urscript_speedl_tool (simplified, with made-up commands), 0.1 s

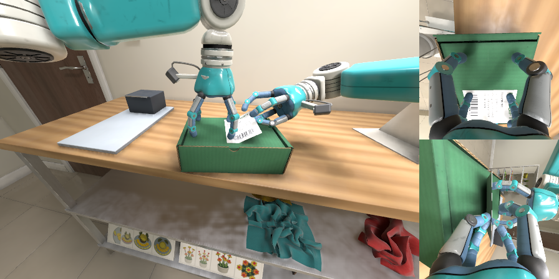R 106 138 324, -90 37 -23, -42 -62 66, 23, tips 0 -6 123, 31 0 123, 0 31 123, -7 0 123. L 8 148 307, -4 100 2, -67 -4 74, 100, tips 0 57 123, 56 0 123, 0 -57 123, -59 0 123. Base. Head 12 32. Camera 233, 0 53 85, 100 0 0

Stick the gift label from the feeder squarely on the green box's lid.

right: speedl(in_tool([0.000, 0.000, 0.000, 0.00, 0.00, 0.00]), a=5)
right: rq_move(239)
right: set_thumb([0.000, 0.000, 0.000])
right: set_index([0.000, 0.000, 0.000])
right: set_middle([0.000, 0.000, 0.000])
right: set_ring([0.000, 0.000, 0.000])
left: speedl(in_tool([-0.007, -0.001, -0.029, 0.00, 0.00, 0.00]), a=5)
left: rq_move(53)
left: set_thumb([0.000, 0.000, 0.000])
left: set_index([0.000, 0.000, 0.000])
left: set_middle([0.000, 0.000, 0.000])
left: set_ring([0.000, 0.000, 0.000])
set_base([0.000, 0.000, 0.00])
set_head([0.00, 0.00])
